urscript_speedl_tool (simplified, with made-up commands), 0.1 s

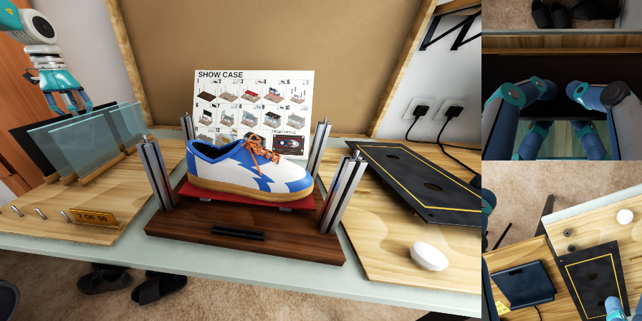R 428 -19 9, 0 100 1, -33 -1 95, 126, tips 0 -71 123, 96 0 108, 0 71 123, -96 0 109. L -501 145 495, 2 100 -1, -61 2 79, 15, tips 0 15 123, 14 0 124, 0 -14 123, -15 0 123. Base. Head 28 32. Camera 293, 0 52 85, 100 0 0

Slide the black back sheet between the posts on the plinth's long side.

right: speedl(in_tool([0.000, 0.000, 0.000, 0.00, 0.00, 0.00]), a=5)
right: rq_move(0)
right: set_thumb([0.000, 0.000, 0.000])
right: set_index([0.000, 0.000, 0.000])
right: set_middle([0.000, 0.000, 0.000])
right: set_ring([0.000, 0.000, 0.000])
left: speedl(in_tool([0.000, 0.000, 0.000, 0.00, 0.00, 0.00]), a=5)
left: rq_move(244)
left: set_thumb([0.000, -0.015, 0.000])
left: set_index([-0.016, 0.000, -0.001])
left: set_middle([0.000, 0.016, -0.002])
left: set_ring([0.016, 0.000, -0.001])
set_base([0.000, 0.000, 0.00])
set_head([0.00, 0.00])
